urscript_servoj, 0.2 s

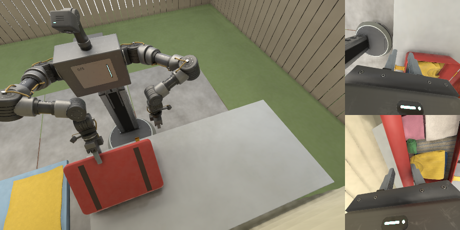R joints 113 8 -113 108 -69 -17 98, 586 -76 314, 55 0 -84, -84 -1 -55, 43. L joints 102 41 -114 127 -72 -3 78, 419 271 202, 0 0 -100, 100 -9 0, 30. Torso joints 806. Base. Camera 1011 199 1146, -55 16 -82, 32 95 -3
servoj([1.9787, 0.1483, -1.9765, 1.8827, -1.2080, -0.2931, 1.7103]) # right
rq_move(155) # right
servoj([1.7750, 0.7200, -1.9855, 2.2193, -1.2538, -0.0444, 1.3688]) # left
rq_move(185) # left
set_torso([0.806])
set_base([0.000, 0.000, 0.0000])

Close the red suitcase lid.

servoj([1.9635, 0.1401, -1.9850, 1.9290, -1.2205, -0.3348, 1.7643]) # right
rq_move(143) # right
